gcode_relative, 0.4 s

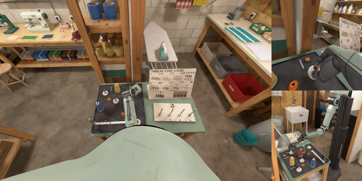R 688 162 893, 27 28 -92, 80 -60 5, 7, tips 19 38 148, 21 76 149, 9 52 78, -14 49 70. Base. Head 12 54. Camera 102 15 1747, 57 12 -81, 20 -98 0

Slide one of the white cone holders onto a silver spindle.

G91 G1 X-20.2 Y-67.1 Z58.5 A0.0 B0.0 C0.0 S0.0
M100 (middle) 0.0 1.1 -1.6
M100 (ring) -0.1 2.8 -2.5
